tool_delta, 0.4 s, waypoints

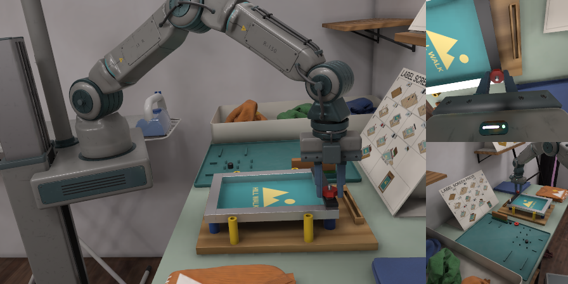R 203 350 665, 0 100 0, 98 0 -20, 29. Base. Camera 1256, -3 32 95, 99 10 0

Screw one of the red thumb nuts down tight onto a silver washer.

R502499501501501603471 B500500500
